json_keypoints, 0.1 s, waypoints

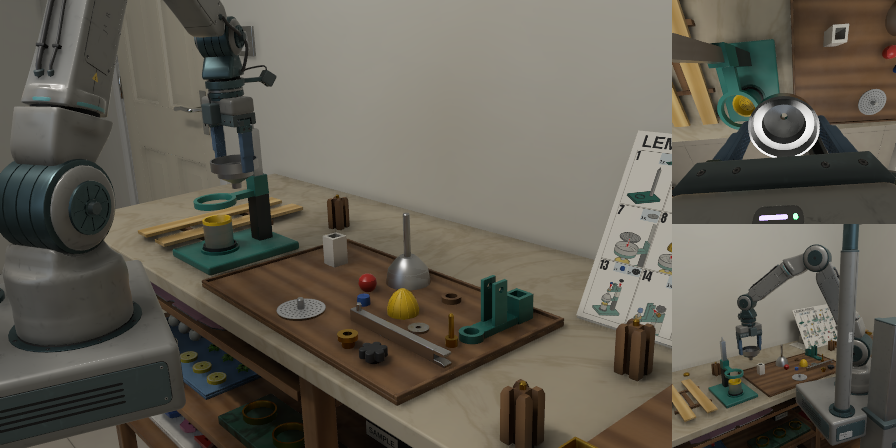R 371 358 210, 1 0 -100, 28 -96 1, 87. Camera 77 -929 486, 34 89 -30, 93 -37 -6
{"arm": {"points": [369.6, 359.0, 329.7, 356.2, 409.7, 209.3, 385.7, 307.1, 210.1]}}

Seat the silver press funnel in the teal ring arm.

{"arm": {"points": [352.7, 419.3, 309.7, 338.3, 468.1, 189.9, 366.4, 371.2, 189.5]}}
